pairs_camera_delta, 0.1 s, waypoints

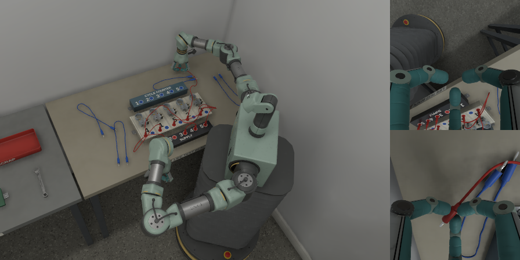R -93 -368 2092, -11 57 82, 3 82 -57, 10, tips 0 -16 132, 11 6 131, -10 6 131. L -157 202 1499, -12 57 82, -90 28 -33, 24, tips 0 20 133, 17 -10 132, -17 -10 133. Base. Camera 1540, 11 -57 -81

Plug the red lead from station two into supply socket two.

R: position x=+0 y=+0 z=+0 grip=-10 thumb thumb_x=+0 thumb_y=+6 thumb_z=-4 index index_x=-2 index_y=-4 index_z=-2 middle middle_x=+2 middle_y=-6 middle_z=-3 | L: position x=+0 y=+1 z=+0 rotation rx=-0.4 ry=+0.0 rz=-0.1 grip=+1 thumb thumb_x=+0 thumb_y=+0 thumb_z=+0 index index_x=+0 index_y=+0 index_z=+1 middle middle_x=+0 middle_y=+0 middle_z=+0 | base forward=+0 left=+0 turn_left=+0.0
